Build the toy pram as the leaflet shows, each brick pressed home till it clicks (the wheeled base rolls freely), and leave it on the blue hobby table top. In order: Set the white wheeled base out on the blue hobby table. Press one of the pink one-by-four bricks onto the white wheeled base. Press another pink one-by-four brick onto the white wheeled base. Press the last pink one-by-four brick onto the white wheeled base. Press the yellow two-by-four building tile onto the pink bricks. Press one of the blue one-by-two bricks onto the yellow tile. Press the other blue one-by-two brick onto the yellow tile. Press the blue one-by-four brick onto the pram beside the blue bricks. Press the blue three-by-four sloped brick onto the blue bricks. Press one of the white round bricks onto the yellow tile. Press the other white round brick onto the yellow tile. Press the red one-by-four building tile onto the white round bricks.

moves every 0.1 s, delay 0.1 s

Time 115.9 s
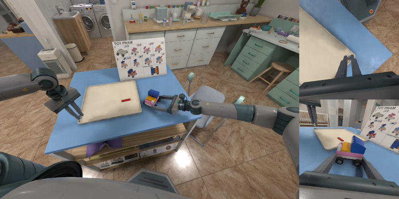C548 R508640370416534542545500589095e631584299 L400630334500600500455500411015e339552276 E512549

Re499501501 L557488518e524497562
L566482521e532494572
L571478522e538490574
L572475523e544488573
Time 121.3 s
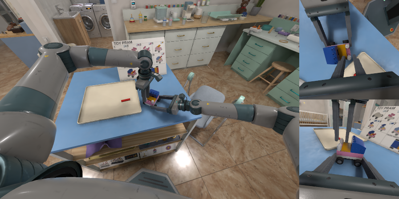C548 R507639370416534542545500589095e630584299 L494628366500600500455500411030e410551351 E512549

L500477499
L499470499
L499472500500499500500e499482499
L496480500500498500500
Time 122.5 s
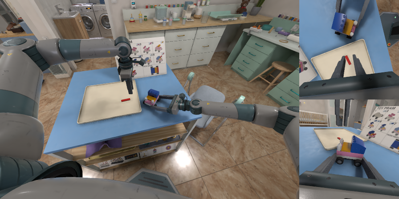C548 R508639370416534542545500589095e631583299 L468616372501600500507500400030e390545342 E512549

L469510507500481501500
L482519504500489501500
L493530501
L498535500
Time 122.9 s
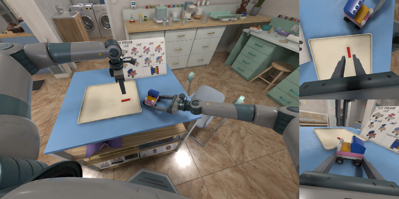C548 R508639370416534542545500589095e631584299 L457621375500600500529500404030e382546337 E512549

L500530499
L500520499
L500509499
hold
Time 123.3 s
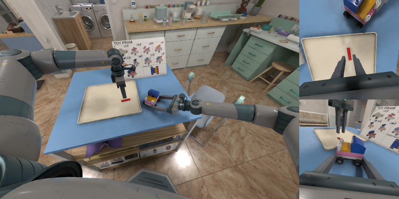C548 R508639370416534542545500589095e631584299 L457631375500600500529500404030e382551337 E512549

hold
hold
hold
L501501499
L501504499
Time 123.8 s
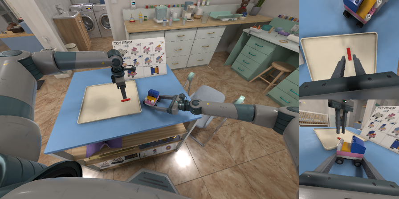C548 R508639370416534542545500589095e630584299 L457631375500600500529500404030e382552337 E512549

L501511499
L501517499
L501522499
L501522499
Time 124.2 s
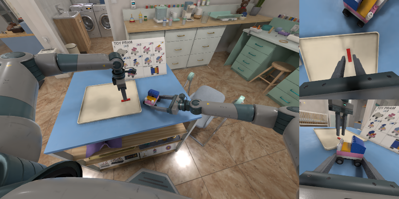C548 R508639370416534542545500589095e630584299 L457636375500600500529500404030e382554338 E512549

L500517499
L500510499
L500505499
L501502499501500500470
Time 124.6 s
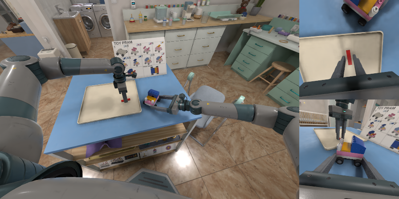C548 R508639370416534542545500589095e631584299 L457642375500600500529500404030e383557338 E512549

hold
L500499499
hold
L500498499
L500493499
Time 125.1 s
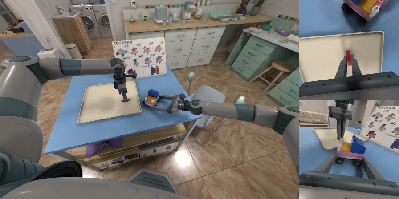C548 R508639370416534542545500589095e630584299 L457642375500600500529500404015e383557338 E512549

L500487499e501493501
L500477499e499487500
L501472499e500484501
L503475498499501500500e502487502
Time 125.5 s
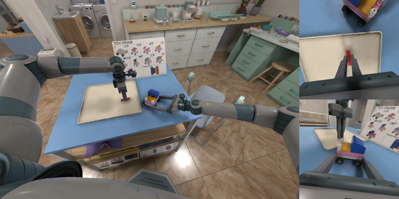C548 R508640370416534542545500589095e630584298 L457639375500600501529501404015e382556337 E512549

L506481497499503500500e504491503
L515474495499508500500e511489507
L525463492500513500500
L538456488500519500500
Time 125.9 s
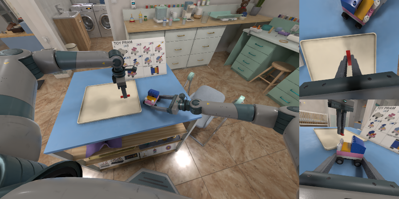C548 R508639370416534542545500589095e631584299 L459630374500600500526500403015e383551338 E512549

L548459485500524500500
L558473482500530501500
L565486480500534500500
L566496480500534500500e558496524
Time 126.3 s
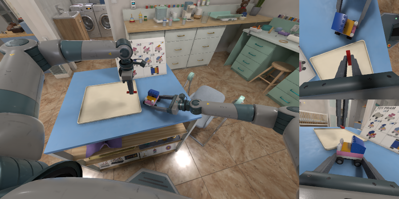C548 R508639370416534542545500589095e630584299 L474617370500600500499500400015e393545344 E512549

L561499481500531500500
L547504485500524499500
L532508490500517499500
L516512494
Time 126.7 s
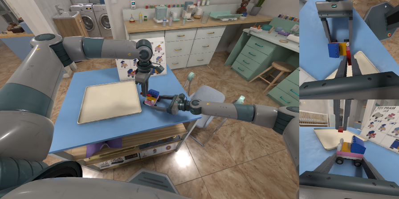C548 R507639370416534542545500589095e630584299 L495617364499600500463500407015e411544351 E512549

L507513497
L502510498500501500500
L500505499
hold
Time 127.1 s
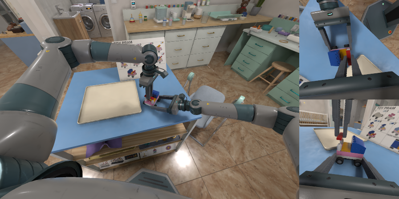C548 R507639370416534542545500589095e630584299 L499621363500600500455500410015e415547352 E512549

hold
hold
L500501499
L500503499
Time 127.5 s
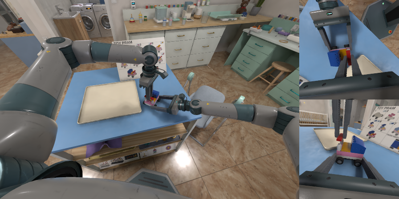C548 R507639370416534542545500589095e630584299 L499622363500600500455500411015e415547352 E512549

L500506499
L500507499
L500507499
L500507499
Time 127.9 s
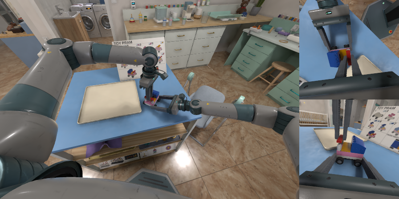C548 R507639370416534542545500589095e630584299 L499623363500600500455500411015e415548353 E512549

L500507499
L499507500
L500508499
L500508499
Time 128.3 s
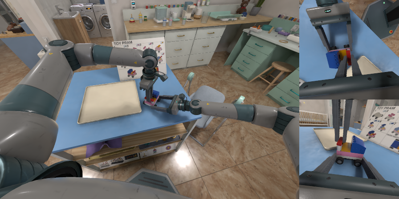C548 R507639370416534543545500589095e630584299 L499626363500600500456500410015e416549353 E512549

L500508499
hold
hold
hold
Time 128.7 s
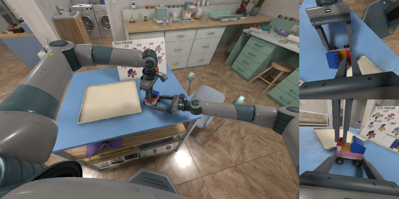C548 R508639370416534543545500589095e630584299 L499626364500600500455500410015e416550353 E512549

hold
hold
L500504499
L500500499
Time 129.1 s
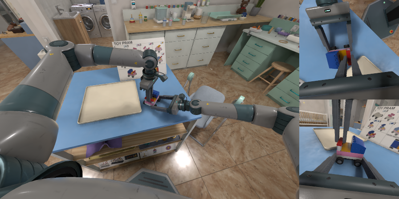C548 R508639370416534543545500589095e630584299 L499626364500600500455500411015e416550353 E512549

hold
R500499499500500500519 L500499499500500500515
hold
hold
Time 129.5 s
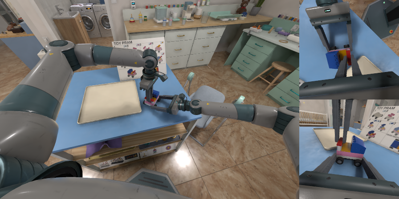C548 R508639370416534543545500589109e630584299 L499626363500600500455500410016e416549353 E512549

hold
L499499499
hold
L499498499
R502499498 L500493499
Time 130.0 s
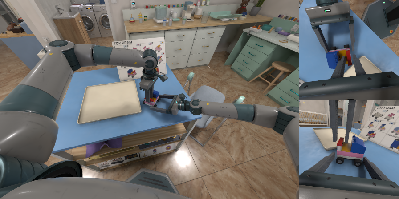C548 R507639370416534543545500589114e630584299 L499626363500600500455500410030e415550353 E512549

R505497496 L500487499
R512493492 L500479499
R520488489 L499474499
R526483485 L496477499
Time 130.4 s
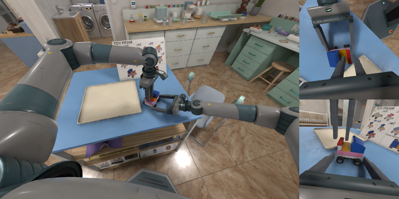C549 R509639369416534543546500589114e632583297 L499622363500600500455500410030e415548352 E512549

R530480484 L492482500
R529479484 L485479502
R526481485 L478471504
R518484489 L473465506e477480491
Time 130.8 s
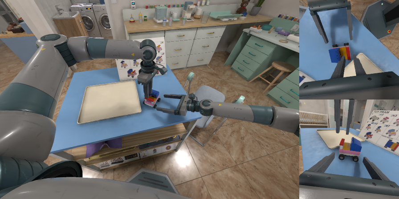C548 R519633364416534543546500589114e640578290 L497615363500600500455500410030e413544352 E512549

R510488493 L473467505
R504492497 L480477504
L487488502
hold
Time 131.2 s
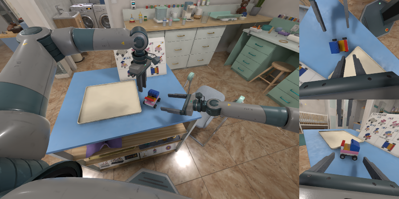C548 R524628361416534543545500589114e645574286 L488605366500600500455500411030e405538349 E512549

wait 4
R499499499
hold
R498499499
hold
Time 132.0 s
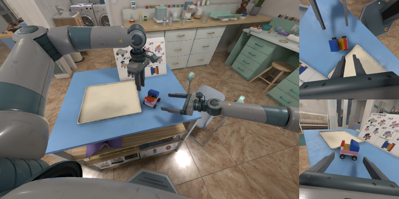C548 R524628361416534543545500589114e645574286 L487604366500600500455500411030e404537348 E512549

hold
hold
hold
hold
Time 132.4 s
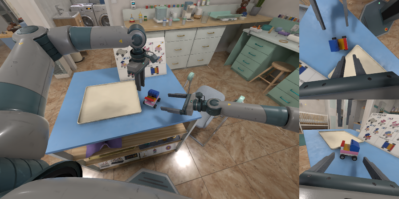C548 R524628361416534543545500589114e644574286 L487604366500600500455500411030e404537348 E512549

hold
hold
hold
hold
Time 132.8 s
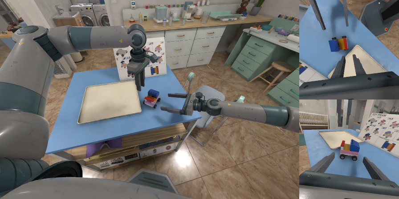C548 R524628361416534543545500589114e644574286 L487604366500600500455500411030e404537348 E512549

hold
hold
hold
hold
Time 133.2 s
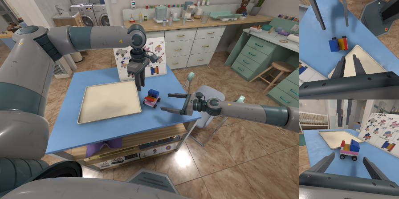C548 R524628361416534543545500589114e644574286 L487604366500600500455500411030e404537348 E512549

done
